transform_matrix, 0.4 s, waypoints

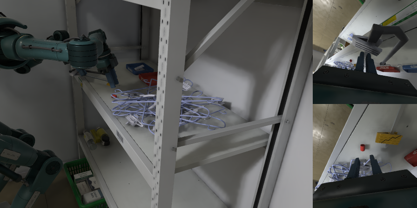R 411 -361 72, 20 -25 -95, 87 49 6, 30. L 419 -113 54, 14 -60 -79, 97 22 0, 7. Base. Camera -322 -1239 507, 69 59 -42, 67 -75 5
right matrix: -0.450 0.870 0.203 0.411 0.835 0.490 -0.249 -0.361 -0.316 0.057 -0.947 0.072; gripper: 0.030
left matrix: -0.177 0.974 0.138 0.419 0.768 0.225 -0.600 -0.113 -0.615 0.000 -0.788 0.054; gripper: 0.007
base: 0.000 0.000 0.000

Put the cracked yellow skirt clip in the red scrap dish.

right matrix: -0.644 0.686 0.339 0.415 0.659 0.722 -0.211 -0.356 -0.389 0.087 -0.917 0.097; gripper: 0.052
left matrix: -0.177 0.974 0.140 0.419 0.768 0.225 -0.599 -0.113 -0.616 0.001 -0.788 0.054; gripper: 0.000
